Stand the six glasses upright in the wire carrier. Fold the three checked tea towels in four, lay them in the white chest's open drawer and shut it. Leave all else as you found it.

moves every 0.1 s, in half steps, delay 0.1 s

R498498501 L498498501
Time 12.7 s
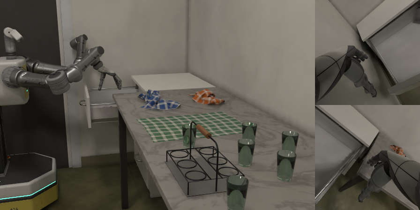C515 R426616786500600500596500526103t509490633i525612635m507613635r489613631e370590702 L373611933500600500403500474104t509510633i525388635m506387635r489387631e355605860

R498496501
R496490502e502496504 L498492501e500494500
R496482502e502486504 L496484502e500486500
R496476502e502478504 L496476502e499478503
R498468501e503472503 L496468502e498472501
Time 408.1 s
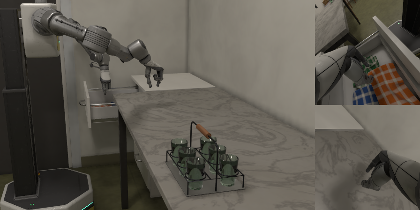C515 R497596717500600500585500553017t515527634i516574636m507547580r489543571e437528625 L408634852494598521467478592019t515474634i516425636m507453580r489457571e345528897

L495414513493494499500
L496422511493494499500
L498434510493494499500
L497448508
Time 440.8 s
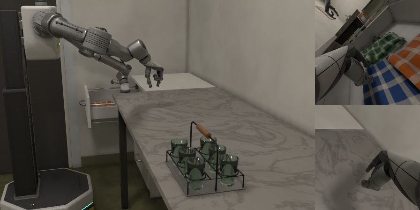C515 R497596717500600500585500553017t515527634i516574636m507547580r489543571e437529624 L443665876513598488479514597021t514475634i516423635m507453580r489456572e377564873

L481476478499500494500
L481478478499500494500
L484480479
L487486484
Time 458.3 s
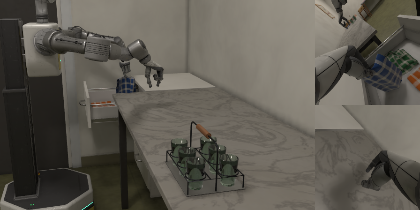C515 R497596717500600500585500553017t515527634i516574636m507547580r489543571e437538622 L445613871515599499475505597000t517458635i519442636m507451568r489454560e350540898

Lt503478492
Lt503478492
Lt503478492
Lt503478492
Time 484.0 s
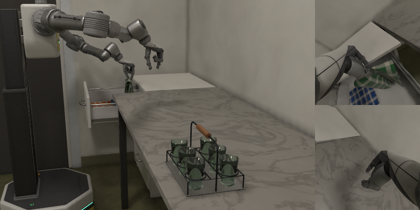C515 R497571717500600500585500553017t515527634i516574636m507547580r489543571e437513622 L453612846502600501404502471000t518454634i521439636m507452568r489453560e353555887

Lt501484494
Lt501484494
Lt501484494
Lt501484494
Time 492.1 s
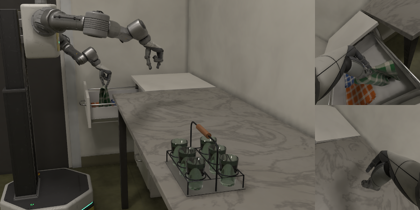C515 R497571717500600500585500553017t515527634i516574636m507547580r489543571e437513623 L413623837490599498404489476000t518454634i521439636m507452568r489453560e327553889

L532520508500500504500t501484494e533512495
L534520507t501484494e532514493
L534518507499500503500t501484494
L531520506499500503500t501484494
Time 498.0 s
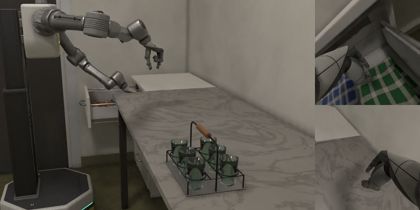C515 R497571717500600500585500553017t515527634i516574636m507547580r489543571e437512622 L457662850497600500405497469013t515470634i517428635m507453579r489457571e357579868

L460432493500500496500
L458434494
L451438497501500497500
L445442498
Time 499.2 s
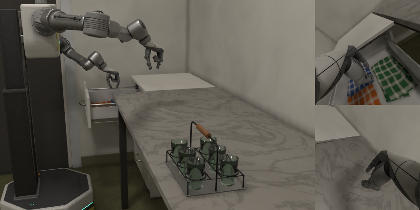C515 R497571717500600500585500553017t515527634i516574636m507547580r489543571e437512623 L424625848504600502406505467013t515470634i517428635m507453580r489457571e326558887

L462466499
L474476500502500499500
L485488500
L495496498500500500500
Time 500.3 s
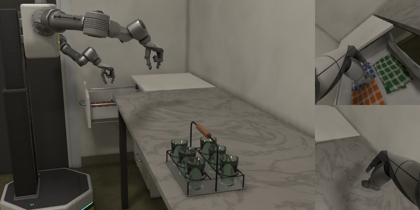C515 R497571717500600500585500553017t515527634i516574636m507547580r489543571e437512623 L417619848505600502406505467013t515470634i517428635m507453580r489457571e320552889

L503526477491500515500
L505538467486500523500e549518498
L505546461483500527500e559520494
L506550458482500530500
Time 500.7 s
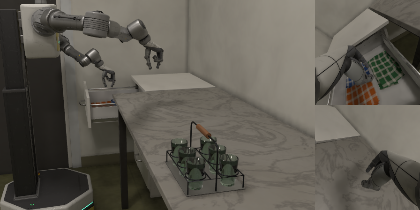C515 R497571717500600500585500553017t515527634i516574636m507547580r489543571e437513623 L418626843493600495406491467013t515470634i517428635m507453580r489457571e325554889

L506552458482500530500
L506550458482502530500
L505552456482502530500
L508552457482500530500
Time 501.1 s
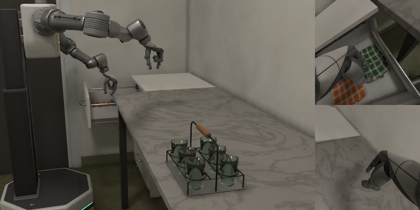C515 R497571717500600500585500553017t515527634i516574636m507547580r489543571e437513623 L418637833471594482410467471013t515470634i517428635m507453580r489457571e337560886

L507554460484500529500
L505556465488500523500
L502560471491500515500
L499564478494500507500
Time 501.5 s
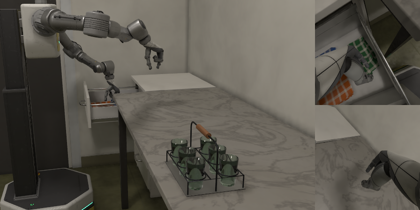C515 R498571717500600500585500553017t515527634i516574636m507547580r489543571e437513623 L419649825454584472419447475013t515470634i517428635m507453580r489457571e348567881

L497564484
L496562486
L497556488e509526474
L499544492
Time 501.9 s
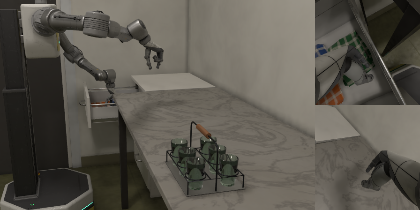C515 R497571717500600500585500553017t515527634i516574636m507547580r489543571e437512622 L419663821452582470420445477013t515470634i517428635m507453580r489457571e351574874

L499532494
L498518496
hold
hold
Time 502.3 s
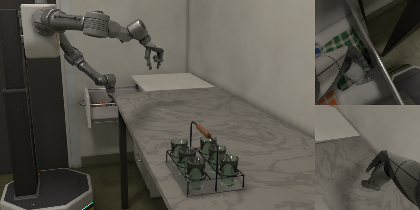C515 R497571717500600500585500553017t515527634i516574636m507547580r489543571e437512623 L419669820452583470420445476013t515470634i517428635m507453580r489457571e352577871

hold
hold
hold
L497496499
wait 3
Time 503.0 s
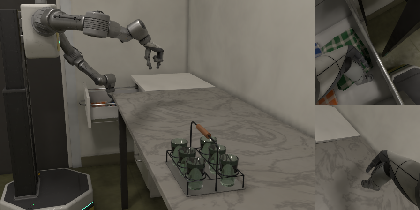C515 R497571717500600500585500553017t515527634i516574636m507547580r489543571e437512623 L419668820452583470420445476013t515470634i517428635m507453580r489457571e351577871

hold
L500498500
L498496501
L494498502
L489498505
L486498504
L485498505
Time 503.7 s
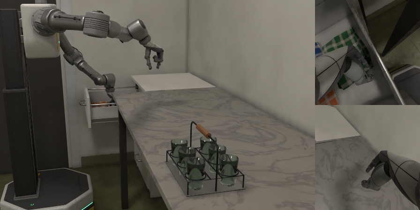C515 R497571717500600500585500553017t515527634i516574636m507547580r489543571e437512623 L418668820452583470420445476013t515470634i517428635m507453580r489457571e351577872

L485500505
L486498504
L486498504
L486498504
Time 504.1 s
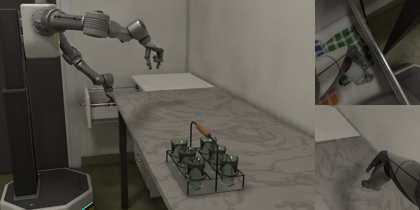C515 R497571717500600500585500553017t515527634i516574636m507547580r489543571e437512623 L415668821453583470420445476013t515470634i517428635m507453580r489457571e348577873

L486500504
L488500503
L490498502
L492498501
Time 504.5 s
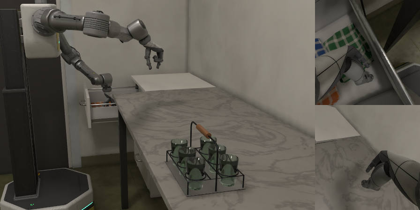C515 R497571717500600500585500553017t515527634i516574636m507547580r489543571e437512623 L413668822453583470420445476013t515470634i517428635m507453580r489457571e346576873

hold
hold
hold
L504496498
L507494497
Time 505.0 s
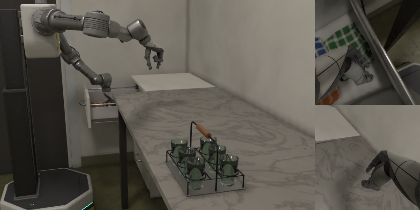C515 R497571717500600500585500553017t515527634i516574636m507547580r489543571e437512623 L412668822453583470420445476013t515470634i517428635m507453580r489457571e345576874

L512494497
L514494496
L515494495
L515494494
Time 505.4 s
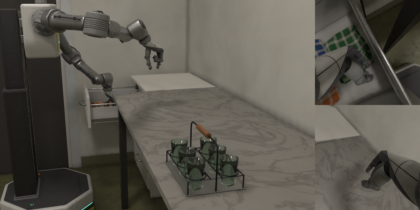C515 R497571717500600500585500553017t515527634i516574636m507547580r489543571e437512623 L414667822452583470420445476013t515470634i517428635m507453580r489457571e347576873

L515498495
L514500496
L509504496
L506508498
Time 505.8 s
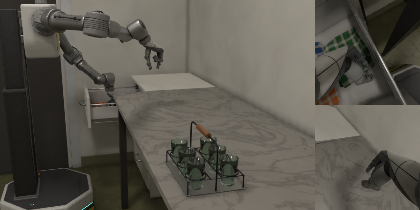C515 R497571717500600500585500553017t515527634i516574636m507547580r489543571e437512623 L418667821452583470420445476013t515470634i517428635m507453580r489457571e350577872

L504508498
L500506500
L498504501
hold
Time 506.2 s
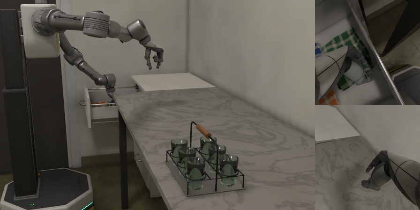C515 R497571717500600500585500553017t515527634i516574636m507547580r489543571e437512623 L419669820452583470420445476013t515470634i517428635m507453580r489457571e351578871

hold
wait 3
L499500498
hold
L498500501
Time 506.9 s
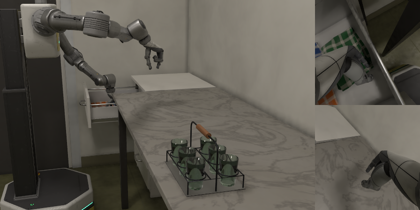C515 R497571717500600500585500553017t515527634i516574636m507547580r489543571e437512622 L419669820452583470420445476013t515470634i517428635m507453580r489457571e351578871

L498500501
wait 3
L498500501
hold
L494500501
L490500502
L486500504
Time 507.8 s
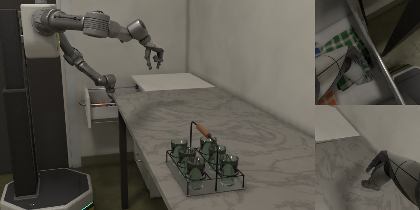C515 R497571717500600500585500553017t515527634i516574636m507547580r489543571e437512623 L419670820452583470420445476013t515470634i517428635m507453580r489457571e351578871

L485500505
L485498505
L485500506
L485500506501500502500
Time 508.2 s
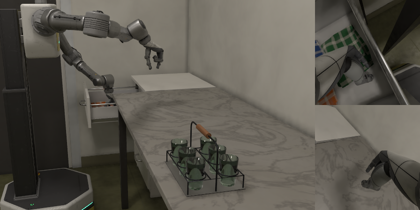C515 R497571717500600500585500553017t515527634i516574636m507547580r489543571e437512623 L416670821453583470420445476013t515470634i517428635m507453580r489457571e348578871

L485500505
L486500504
L488500503
L492500501
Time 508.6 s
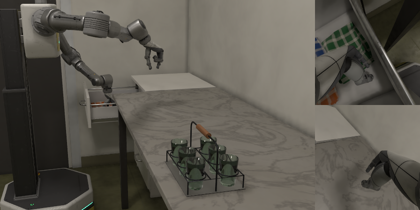C515 R497571717500600500585500553017t515527634i516574636m507547580r489543571e437512623 L413670822452582470420445476013t515470634i517428635m507453580r489457571e346577872

L494500501
hold
L498498501
hold
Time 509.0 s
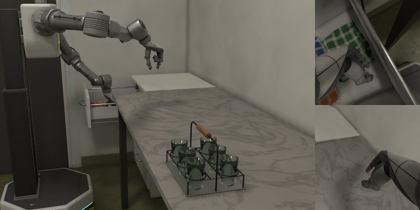C515 R497571717500600500585500553017t515527634i516574636m507547580r489543571e437512623 L412670822452582470420445476013t515470634i517428635m507453580r489457571e345577872

hold
L502494499
L506490498
L509486496
L511486495501500497500
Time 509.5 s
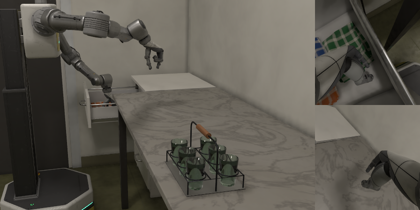C515 R497571717500600500585500553017t515527634i516574636m507547580r489543571e437512623 L413669822452582470420445476013t515470634i517428635m507453580r489457571e346577873

L513490494
L517496495
L519498494
L519500494
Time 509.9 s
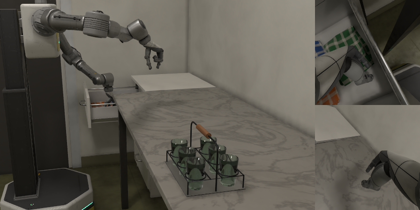C515 R497571717500600500585500553017t515527634i516574636m507547580r489543571e437512623 L417668821453583471420446476013t515470634i517428635m507453580r489457571e348577872

L513504494
L506510498
L500512500
L498510501
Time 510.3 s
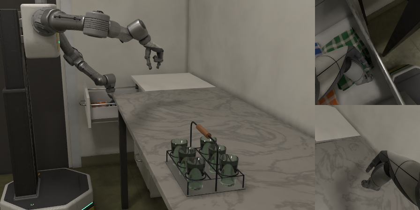C515 R497571717500600500585500553017t515527634i516574636m507547580r489543571e437512623 L419669820453583471420446476013t515470634i517428635m507453580r489457571e351578870

L497504499
hold
hold
hold
L498500501i499500500
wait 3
L498502501
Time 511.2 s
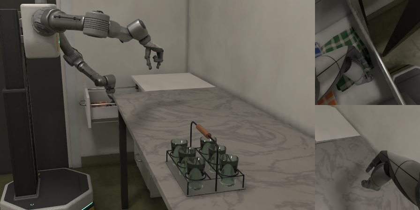C515 R497571717500600500585500553017t515527634i516574636m507547580r489543571e437512623 L419670820453583471419446476013t515470634i516429635m507453580r489457571e351579870

hold
L497500499i500499501
Li500498501
hold
L498502501i499497500
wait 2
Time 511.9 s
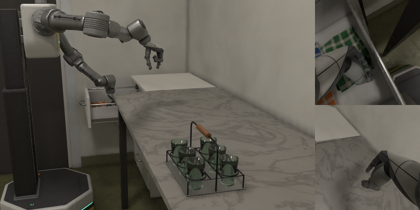C515 R497571717500600500585500553017t515527634i516574636m507547580r489543571e437512623 L419670820453583471419446476013t515470634i517430635m507453580r489457571e351579870

Li499496501
hold
Li499495501
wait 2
Li499495501
L494502501i499494501
L490502502
L486502504
L485502505
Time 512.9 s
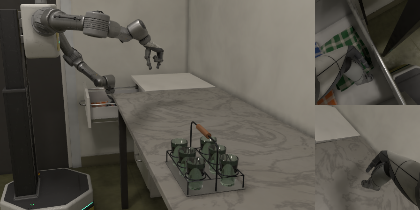C515 R497571717500600500585500553017t515527634i516574636m507547580r489543571e437512623 L418670820453583471419446476013t515470634i516429635m507453580r489457571e350579870

L485502505i499494501
L486502504
L486502504i499493501
L485502505
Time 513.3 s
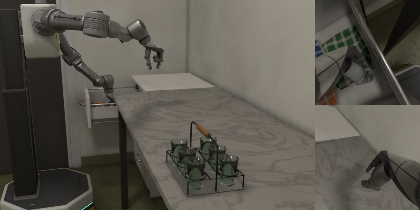C515 R497571717500600500585500553017t515527634i516574636m507547580r489543571e437512623 L416670821453583471419446476013t515470634i516429635m507453580r489457571e348578871

L483504505
L485504505
L486502504
L488502503
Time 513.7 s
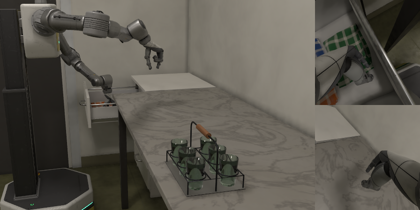C515 R497571717500600500585500553017t515527634i516574636m507547580r489543571e437512623 L414670822453583471419446476013t515470634i516429635m507453580r489457571e346578872

L488504503
hold
hold
hold
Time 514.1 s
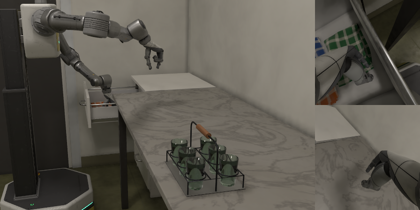C515 R497571717500600500585500553017t515527634i516574636m507547580r489543571e437512623 L413670822453583471419446476013t515470634i516429635m507453580r489457571e345578872

L497482503
L501458508
L508436518502500495500i499498500
L510422528506500489500i500504499
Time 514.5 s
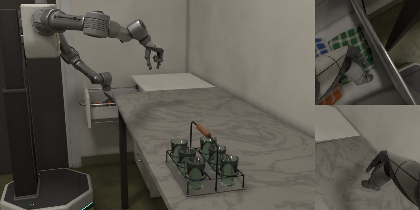C515 R497571717500600500585500553017t515527634i516574636m507547580r489543571e437513623 L413665824453584471419446476016t515470634i516423636m507453580r489457571e344576874

L511418536509500485500i501505499
L512420538508502483500
L511422541510502483500i500502500
L508422543509500481500e476450535
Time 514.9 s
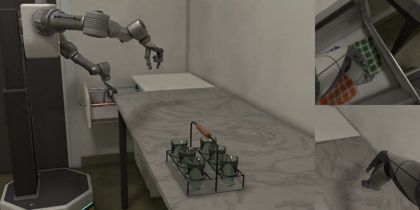C515 R497571717500600500585500553017t515527634i516574636m507547580r489543571e437512623 L416650830462589476414456474014t515470634i516427635m507453580r489457571e340567881

L497424547510498478500
L487426551509496476500i500501500
L479430553510496474500
L477430552510496474500
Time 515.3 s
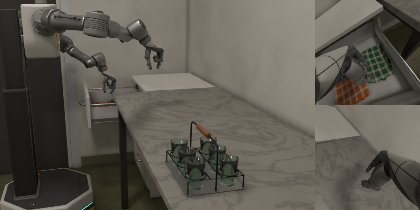C515 R497571717500600500585500553017t515527634i516574636m507547580r489543571e437512623 L416633842479596483408474469014t515470634i516428636m507453580r489457571e331557888

L478436549509496476500
L482444545508496479500
L485456535507496482500
L489466524505498487500
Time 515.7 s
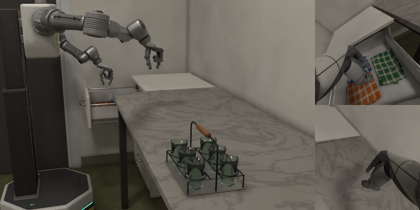C515 R497571717500600500585500553017t515527634i516574636m507547580r489543571e437513623 L412620852496599490407492465014t515470634i516428636m507453580r489457571e318546891

L493480514
L498492505501500497500
hold
hold
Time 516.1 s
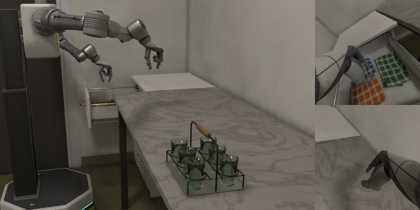C515 R497571717500600500585500553017t515527634i516574636m507547580r489543571e437513623 L412617855500600491407497465014t515470634i516428636m507453580r489457571e313541892

L499504494499508503500t500501500
L503510488501516506500t500502500i500499500
L510514483500524509500
L514516481500530511500i500498500
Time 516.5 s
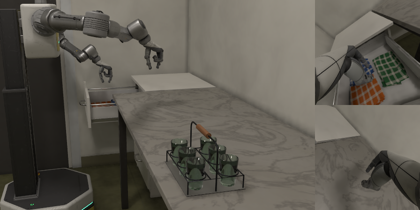C515 R497571717500600500585500553017t515527634i516574636m507547580r489543571e437513623 L412619853496600492404494472015t515472634i516428636m507453580r489457571e315541892

L515518478498534512500t500501500i500498500
L514518477498534512500t500501500
L512518477498532512500t500502500i500498500
L512518477498532512500
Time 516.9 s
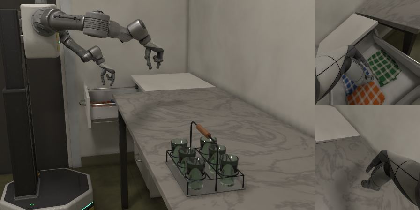C515 R497571717500600500585500553017t515527634i516574636m507547580r489543571e437513623 L415623849486599493401485496017t515473634i517426636m507453580r489457571e324540894

L514518477498532512500t500503500i500498500
L514518477501532513500t500502500e562498501
L512518477501534513500t500502500i500498500e564496501
L512520477498534512500e560498498
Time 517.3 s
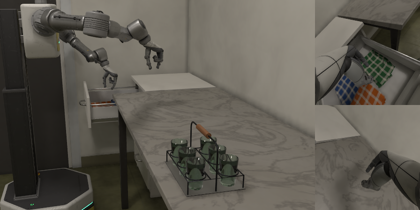C515 R497571717500600500585500553017t515527634i516574636m507547580r489543571e437513623 L418627844475597498405476519021t514475634i517424636m507453580r489457571e335540895

L510522478498532510500t500502500i500498500
L505524481497532508500
L497528484495534504500
L494532485494534502500
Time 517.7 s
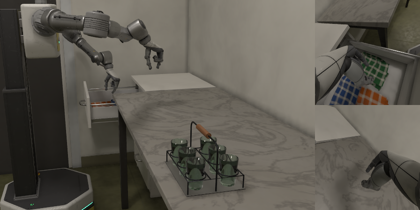C515 R497571717500600500585500553017t515527634i516574636m507547580r489543571e437513623 L419632840469595502413471540023t514477634i517422636m507453580r489457571e346540894

L492534486494534501500
L492534486494534501500
L492534486494534501500
L492534486494534501500
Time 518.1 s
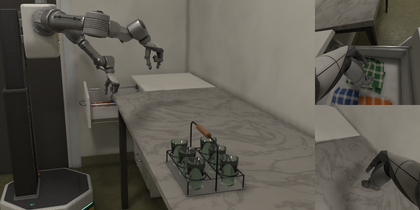C515 R497571717500600500585500553017t515527634i516574636m507547580r489543571e437513622 L418639838469595506426472562024t514477634i517421636m507453580r489457571e352541893

L492534486494534501500
L488536483492532501500
L486544482484522498500
L481554482475510498500
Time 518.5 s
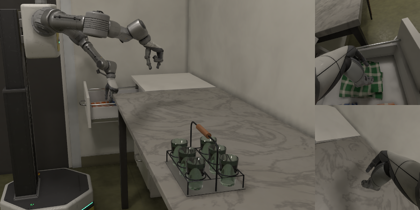C515 R497571717500600500585500553017t515527634i516574636m507547580r489543571e437513622 L416649834470595508446477581024t514477634i517421636m507453580r489457571e358544890

L477562482468502497500
L479564481466498497500
L480564485472498497500
L485558487479498496500
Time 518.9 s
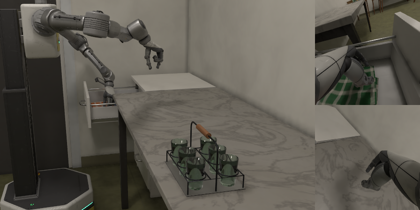C515 R497571717500600500585500553017t515527634i516574636m507547580r489543571e437512622 L412662829472595486447497585024t514477634i517421636m507453580r489457571e358553887

L490548491
L496536495497500499500
L499520498
hold
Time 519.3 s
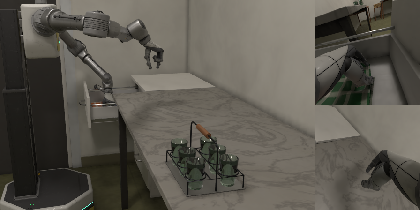C515 R497571717500600500585500553017t515527634i516574636m507547580r489543571e437512622 L411671827474594479446504584024t514477634i517421636m507453580r489457571e356563881

hold
hold
hold
L497500499
L496506500
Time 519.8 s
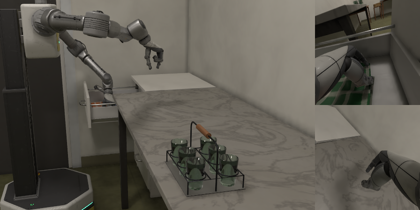C515 R497571717500600500585500553017t515527634i516574636m507547580r489543571e437513622 L411672828474594480446503584024t514477634i517421636m507453580r489457571e356564881

hold
hold
hold
L497502497
Lt500501501
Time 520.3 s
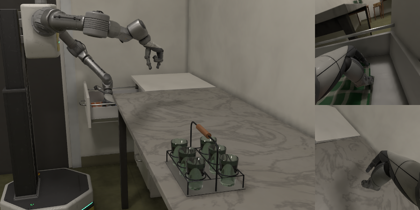C515 R497571717500600500585500553017t515527634i516574636m507547580r489543571e437513622 L411673828474594480447503584023t514477634i517421636m507453580r489457571e356564881

hold
hold
hold
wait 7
L495504498501500502500
